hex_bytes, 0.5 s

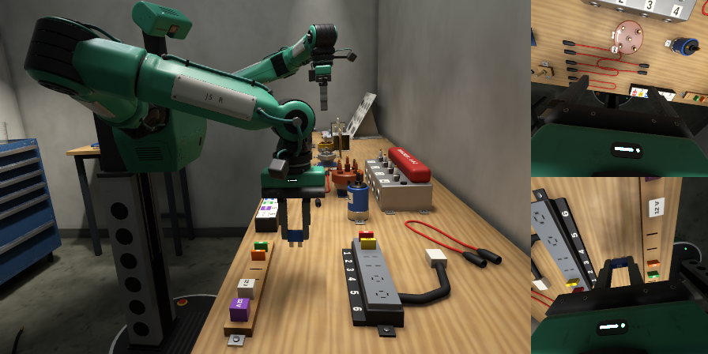R 37 271 607, -1 100 -1, -99 -1 14, 28. L 183 81 1154, 0 100 0, -15 0 -99, 110. Base. Camera 377, -2 26 97, 100 7 0

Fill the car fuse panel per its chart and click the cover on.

6D3283843800800800FED802807801800800800000800800800
